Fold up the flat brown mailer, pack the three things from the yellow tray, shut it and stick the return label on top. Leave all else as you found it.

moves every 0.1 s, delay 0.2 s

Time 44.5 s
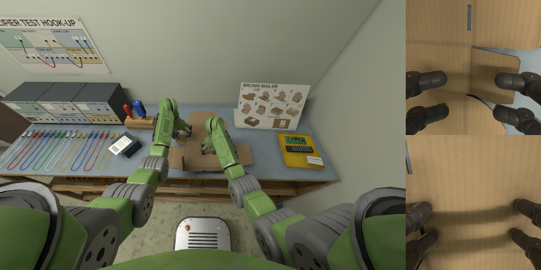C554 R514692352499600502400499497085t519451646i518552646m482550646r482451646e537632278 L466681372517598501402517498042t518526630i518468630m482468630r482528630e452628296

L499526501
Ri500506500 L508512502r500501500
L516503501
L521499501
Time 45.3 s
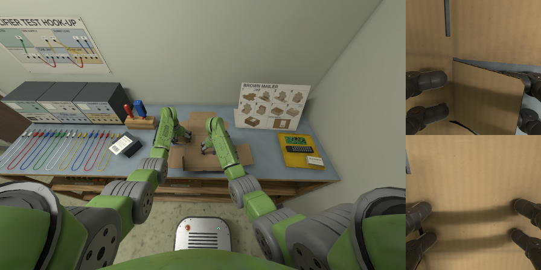C554 R514692352499600502400499497084t519450646i518550646m482550646r482450646e537632278 L467694372518598500402518498048t518532631i518468630m482468630r482532630e453629296

L536491503
L536500503
L533512502r500499500
L528518502500500501500
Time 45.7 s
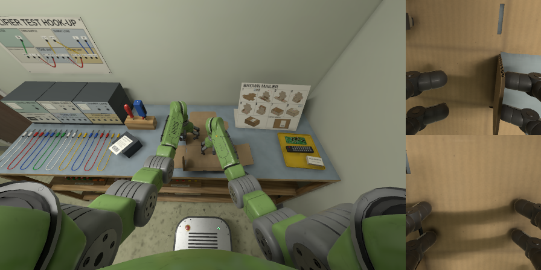C554 R514692352499600502400499497084t519450646i518550646m482550646r482450646e537632278 L479685372515599501401515498048t518533631i518468630m482468630r482533631e459627297

L519522501500500503500t500498499
L512519501500500504500
L505514501500500503500t500499500
L502509501t500501500
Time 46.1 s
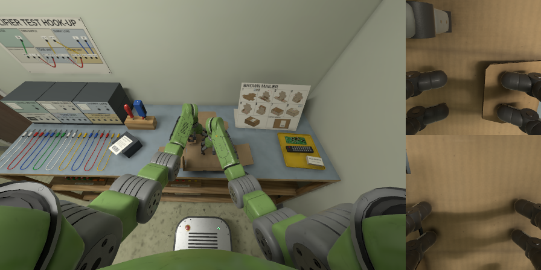C554 R514692352499600502400499497084t519450646i518550646m482550646r482450647e537632278 L492689373514599500401514498048t518532631i518468630m482468630r482532631e465624299

hold
L500502501
L499488501t500501501
L497470501r500500502
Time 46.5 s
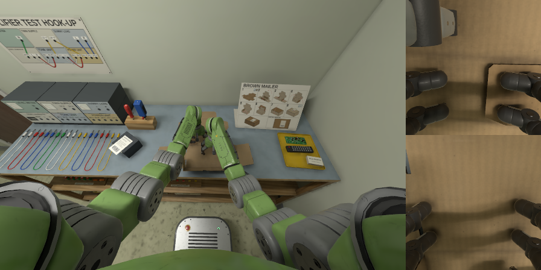C554 R514692352499600502400499497084t519450646i518550646m482550646r482450647e537632278 L494693373510600500401510498047t518531630i518468630m482468630r482532629e467623300

Ri500505501 L491455502r500500501
L484454503500500500500
L472469511505500503500
L462486520510500506500
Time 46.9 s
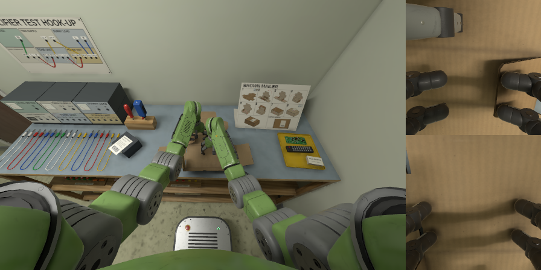C554 R514692352499600502400499497085t519450646i518551646m482550646r482450647e537632278 L493685372510599501401510498048t518532631i518468630m482468630r482532631e466624298

Rr500505501 L456496525513499508500r500500499
L459498525513499507500
L473499517509500505500
Rr500505502
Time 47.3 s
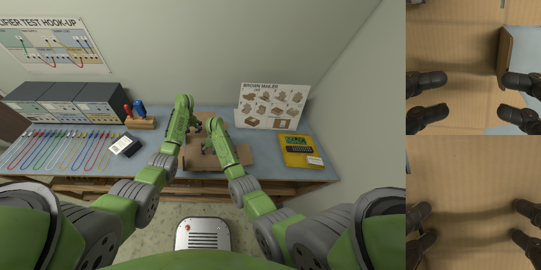C554 R514692352499600502400499497084t519450646i518550646m482550646r482450647e537632278 L479674379504599513400504499048t518533631i518468630m482468630r482532631e462625297

L498501502
hold
hold
hold
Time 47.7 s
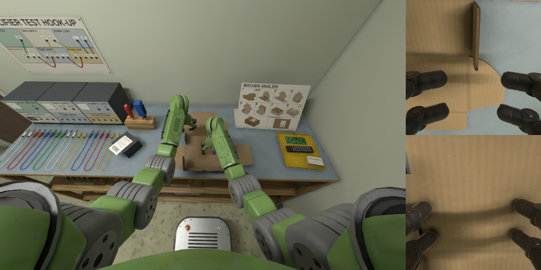C554 R514692352499600502400499497084t519450646i518550647m482550646r482450646e537632278 L472673383500598521400500499048t518532631i518468630m482468630r482532630e460626296

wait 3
L499502514505499500500t500495500i500505500m500505500r500495500
L499505526509499500500
L500511527510500500500m500505500
L500517521509500500500t500495500i500505500m500505500r500495500
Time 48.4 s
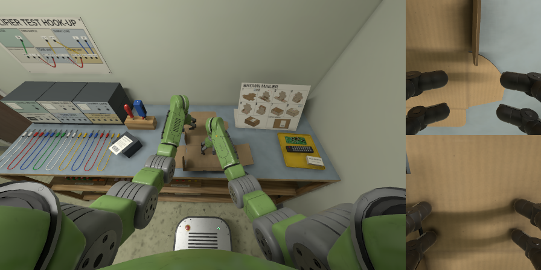C554 R514692352499600502400499497084t519450646i518550647m482550646r482450647e537632278 L472674387499597525400500498044t518530631i518470630m482470630r482530630e460626297

Ri500505501 L500525511i500505500m500505500r500495500
L500526505t500496500m500505500r500495500
L500519501i500505500m500505500r500495500
Lt500498499i500505500m500505500r500495500
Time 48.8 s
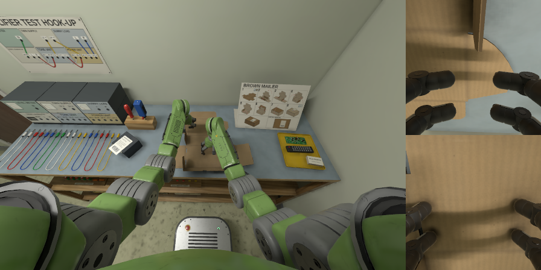C554 R514692352499600502400499497084t519450646i518550647m482550646r482450647e537632278 L472681393499594533400500498033t518525631i518476630m482476630r482524630e460626297

Lt500497499m500505500r500495500
Lt500497500i500505500m500505500r500495500
Lt500497500i500504500m500505500r500495500
Lt500496500i500505500m500505500r500495500
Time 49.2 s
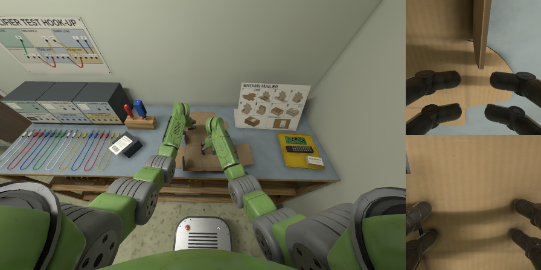C554 R514692352499600502400499497084t519450646i518550647m482550646r482450647e537632278 L472684393499594534400500498025t518521630i518481630m482482630r482519630e460627297

Lt500496500i500505500m500505500r500495500
L499502501t500496500i500505500m500505500r500495500
L499504499t500496500i500505500m500505500r500495500
L500507496t500496500i500505500m500505500r500495500
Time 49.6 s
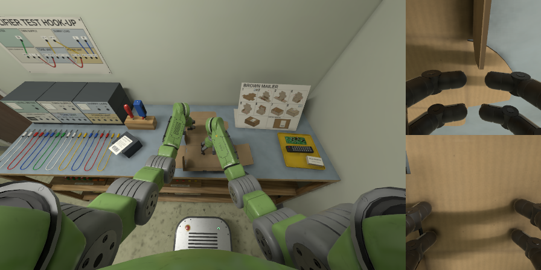C554 R514692352499600502400499497084t519450646i518550647m482550646r482450647e537632278 L472684393499594534400500498015t518517630i518487630m482487630r482513630e460627297

L500506494t500496500i500505500m500505500r500495500
L500501492t500496500i500505500m500505500r500495500
Rr500506501 L500492488t500495500i500504500r500496500
L501484484t500495500i500503500
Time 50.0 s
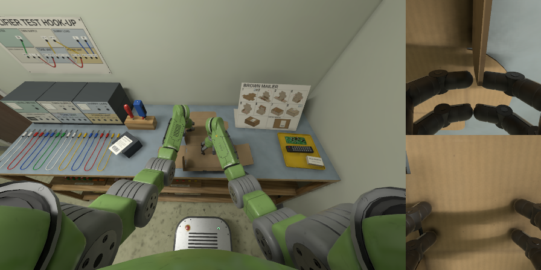C554 R514692352499600502400499497084t519450646i518550647m482550646r482450647e537632278 L472686391499594534400500498004t518512630i518492630m482493631r482508631e459629295

L501481481496500500500t500498500
L500482478492500500500t500494495i500511493m500511493r500489493
L500485476489500500500t500488489i500521483m500521484r500480484
L500489474487500500500t500482484i500528474m500528475r500472475
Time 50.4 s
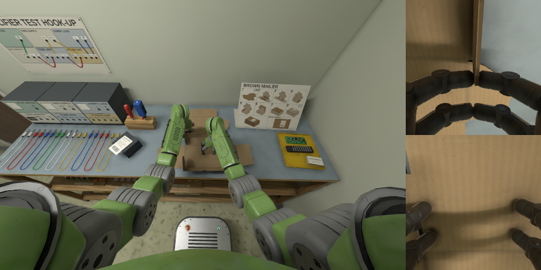C554 R514692352499600502400499497084t519450646i518550646m482550646r482450646e537632278 L472679384499595532400500498000t518509632i518493632m482494631r482506631e459632290

L500492472485500500500t500483487i500526477m500526478r500474478
L500495469484500500500t500482486i500527476m500527477r500473478
Rr500505502 L500499466486500500500t500481485i500528475m500528476r500472477
L500503464488500500500
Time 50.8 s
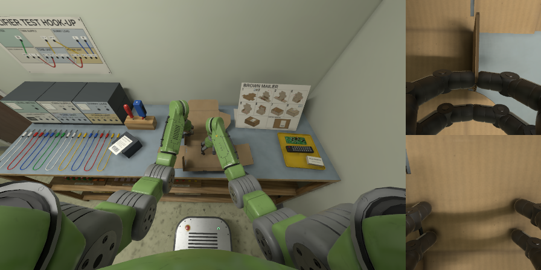C554 R514692352499600502400499497085t519450646i518551646m482550646r482450646e537632278 L472675372500599515400500498000t518508631i518495630m482495630r482505630e459631289

Ri500504501 L500504464491500500500
L500504468e498511480
L501506472496500500500i500529472e499511481
R501511498 L502508478e499508485
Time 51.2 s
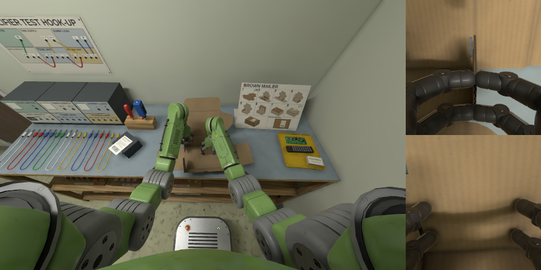C554 R514692352499600502400499497086t519450646i518552646m482550646r482450646e537632277 L472675357500600503400500498000t518508631i518494632m482495630r482505630e459633284

R501493496i500503501 L502509483t500480482i500530471m500530476r500471476e499506488
R501471494i500502501 L501510487t500481485i500526476m500528476r500472476
R500451492i500498500r500501500 L499508492i500526477
R500446486i500496499r500497499 Lr500472477
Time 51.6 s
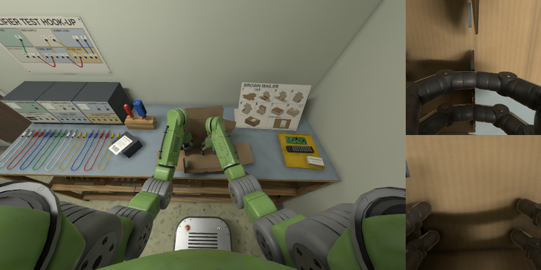C554 R514689350500600501400500497088t519450646i518554647m482550646r482454648e537632276 L473676348500600501400500498000t518506630i518497630m482495630r482505630e458636276

R500450477r500496498 L499506497
R500458469r500496499
R499473458e506488470 Le500501501
R499486450498500500500e510488460 Lt500485488i500522481m500524481r500476481e500502501
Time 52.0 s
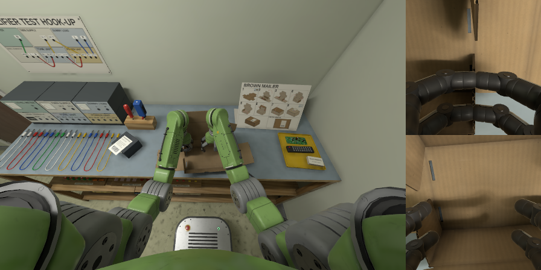C554 R514669343499600503400499497084t519450646i518550647m482550646r482452647e538628273 L473677347500600501400500498000t518506630i518497630m482495630r482505630e458637274

R501496445e513492454 Lt500489492i500516487m500518487r500481487e500502501
R501501444e515498454 Lt500493495i500510492m500513492r500487492
R500504444e516498454 Lt500498497i500504496m500506496r500494496e500501501
R500506446e518500456 Lt500502499i500499499m500501499r500499499
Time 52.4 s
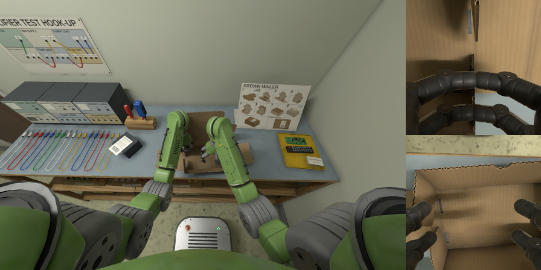C554 R514664323499600502400499497084t519450646i518550646m482550646r482450647e542625257 L473677347500600501400500498000t519506630i518497630m482495630r482505629e458638275

R500517453498501500500e518507462 Lr500499500
R500531462 Li500499500m500501500r500500501e500500500
R500544477 Lm500501501
R500547494 Lt500493495i500510493m500510494r500490494
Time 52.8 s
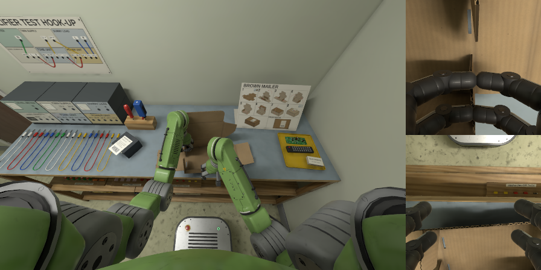C554 R514669303499600501400499498084t519450646i518550646m482550646r482450647e549626239 L473677347500600501400500498000t519509629i518495629m482494628r482506628e458638275

R500533513 Lt500486490i500520484m500519485r500481485
R499512527 Lt500484488i500522481m500522481r500478481
R499501534500500500500 Lt500490492i500516487m500517487r500484487
R499499533 Lt500494496i500511492m500511493r500489493
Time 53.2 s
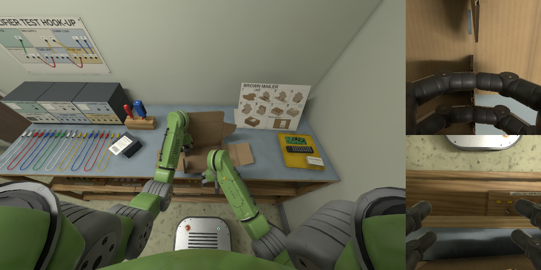C554 R514684303499600500400499498084t519450646i518550646m482550646r482450647e551634235 L473678347500600500400500498000t519507628i518496628m482494627r482505627e458638275

R499499528 Lt500498499i500505497m500505498r500495498
R500499522 L500503498t500503501i500498500m500499501r500501501
R500500512 L500504495t500504501i500497501m500497502r500503502
R500500504m500499500 L500505492t500506502i500493503m500491504r500509504
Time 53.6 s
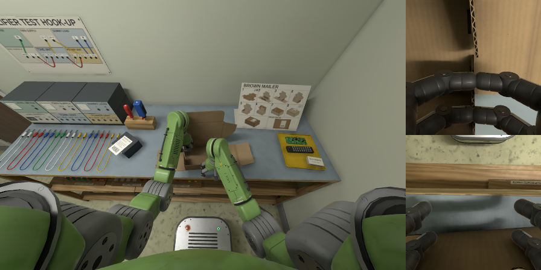C554 R514684316499600499400499498084t519450646i518550646m482550646r482450647e546634246 L473678347500600500400500498000t519508628i518496628m482494627r482506627e458638275

L500507492t500502502i500495503m500494504r500507504
L500509494i500498502r500505503
L501511496t500498500
L502511497t500497500i500502500m500501500r500504505
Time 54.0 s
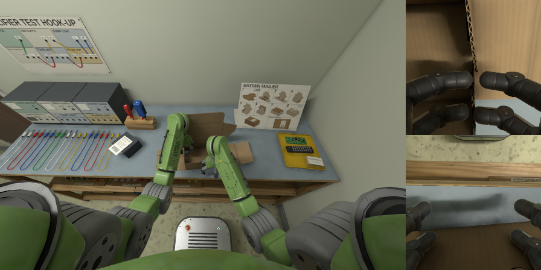C554 R514684318499600500400499497084t519450646i518550646m482549646r482450647e545633248 L473678345500600501400500498006t519513630i518491630m482488630r482508626e457639273

Rm500501500 L502510498t500497500i500503500m500502500r500505507
Lt500497500m500498500r500510508
Lt500497500i500502500m500498500
Rm500502500 Lt500497500i500502500
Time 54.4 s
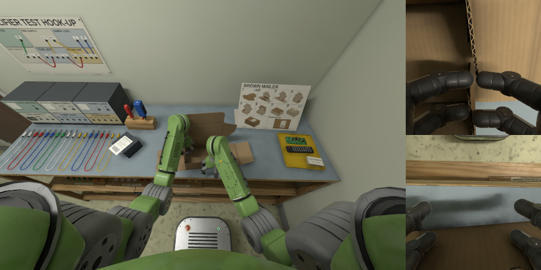C554 R514684318499600500400499498084t519450646i518550646m482549646r482450647e545634249 L473680345500600501400500498001t519509630i518493631m482489631r482507622e458640272

R502499498t500503500i500497500m500497500r500503500 Lt500499498i500504497m500505497r500505507
R512496488500500501500t500509497i500491497m500491495r500508497 Lt500492493i500515489m500517490r500494502
R525493479500499502500t500512492i500487491m500488491r500512492 Lt500485488i500524479m500525481r500485496
R538493482500499503500t500510492i500487487m500487486r500513487 Lt500483487i500525478m500525480r500483494
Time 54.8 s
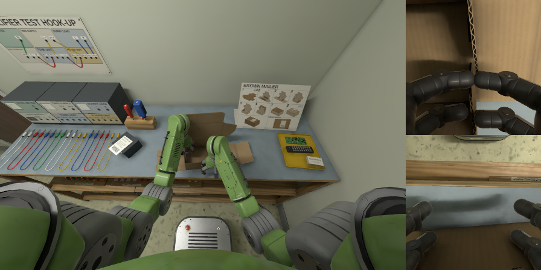C554 R515684317499600500400499498081t519451646i518549646m482548646r482451647e545634248 L474680345500600501400500498000t519507630i518494630m482489629r482508621e457640272

R546493493499499503500t500506492i500494491m500495493 Lm500524481r500484496
R549494502499499503500t500503495i500496493m500496493 Li500526480m500521483r500490502
R549493506499499503500t500502497i500498495m500498496r500502495 Lt499483488i500527479m500518484r500497508
R548494507500499502500i500498497r500502497
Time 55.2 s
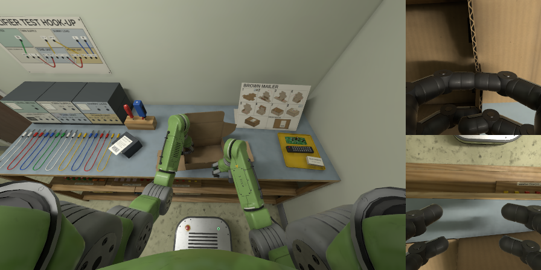C554 R530681312494600500400494496055t519464637i518535634m482534634r482466634e549633239 L474680345500600501400500498000t519506628i518496628m482499626r482495613e457640272

R548494509500498502500t500501499 Lt500482488m500519483r500497506
R546496515500498502500t500502497 Lt501481487i500527477
R543497522499499502500t500503499i500497499m500498499r500502499 Li500528477m500519482r500497506
R536499531499499502500t500504501i500493498m500493498r500507498 Lm500519482
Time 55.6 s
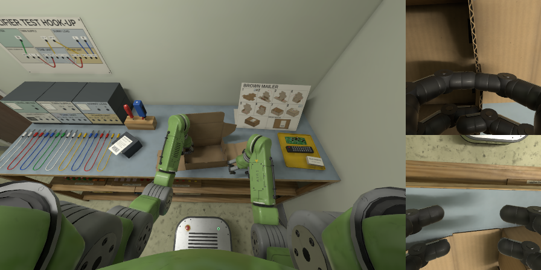C554 R550679316489599499401489494051t519466634i518532631m482532631r482468631e549631240 L474680345500600501400500498000t518506629i518496629m482499628r482493614e457640272

R528500539500499502500t500501499i500501500m500501500r500499500 Lr500497505
R518502545501499502500t500500497i500502501m500502501r500498501e513493545 Lt499481486i500529476m500520481r500497505
R511503548501499502500
R507504548501499502500
